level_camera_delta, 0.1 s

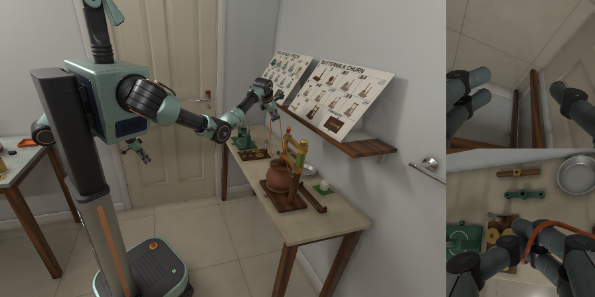R 286 425 1129, 42 81 41, 34 28 -90, 0, tips 0 4 141, 12 0 144, -12 -3 144. L -447 698 1126, 29 93 23, -64 1 77, 54, tips 0 36 146, 12 -35 146, -12 -35 147. Base. Camera 758, 1 48 88, 100 -3 0

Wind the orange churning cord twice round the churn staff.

R538480472502509501501t500523482i500482489m500481488 L500500500t500500500i500500500m500500500 B500500500
